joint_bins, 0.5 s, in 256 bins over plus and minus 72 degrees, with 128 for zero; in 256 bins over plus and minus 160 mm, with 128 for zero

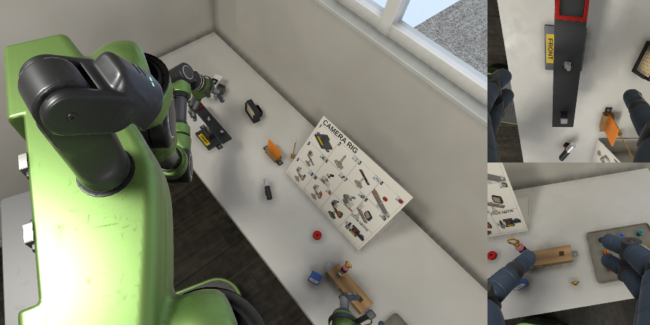R joints 23 -19 120 59 -88 43, 473 -219 1089, 75 14 -64, 18 -98 0, 69, tips 0 -44 146, 12 42 147, -12 42 147. L joints 71 11 88 37 -76 122, 312 671 1009, 7 0 -100, 97 25 7, 119, tips 0 69 146, 12 -67 147, -12 -67 147. Torso joints 826. Base. Camera 106 -264 2124, 19 49 -85, 93 -36 0

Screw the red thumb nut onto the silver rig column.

128 128 128 128 128 128 141 128 128 128 128 128 128 128 128 128 107 111 149 125 124 129 161 128 116 128 128 141 128 128 141 128 128 128 128 128
